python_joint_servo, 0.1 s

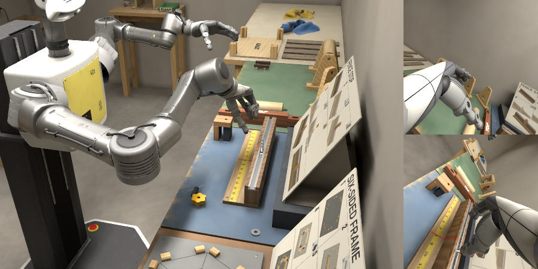R joints 80 41 -62 114 64 -61 3, 636 55 143, 42 -3 -91, 13 99 3, 79, tips 11 4 134, 26 100 136, 7 98 135, -11 44 71. L joints -56 74 52 139 29 -22 126, 461 479 264, 72 -59 -38, -68 -70 -22, 104, tips 9 10 133, 25 -112 135, 6 -113 135, -11 -113 131. Torso joints 580. Base. Camera 808 -1088 750, -24 84 -49, 97 26 -2
right.servo_j([1.394, 0.713, -1.086, 1.993, 1.121, -1.069, 0.051])
right.gripper.move(0.079)
right.move_thumb(0.011, 0.004, 0.134)
right.move_index(0.026, 0.100, 0.136)
right.move_middle(0.007, 0.098, 0.135)
right.move_ring(-0.011, 0.044, 0.071)
left.servo_j([-0.984, 1.295, 0.914, 2.426, 0.509, -0.386, 2.205])
left.gripper.move(0.104)
left.move_thumb(0.009, 0.010, 0.133)
left.move_index(0.025, -0.112, 0.135)
left.move_middle(0.006, -0.113, 0.135)
left.move_ring(-0.011, -0.113, 0.131)
torso.move(0.580)
base.move(0.000, 0.000, 0.000)

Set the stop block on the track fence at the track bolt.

right.servo_j([1.428, 0.654, -1.107, 2.040, 1.087, -1.105, 0.131])
right.gripper.move(0.074)
right.move_thumb(0.012, 0.007, 0.134)
right.move_index(0.025, 0.096, 0.136)
right.move_middle(0.007, 0.095, 0.135)
left.servo_j([-0.994, 1.299, 0.931, 2.426, 0.520, -0.387, 2.205])
torso.move(0.576)
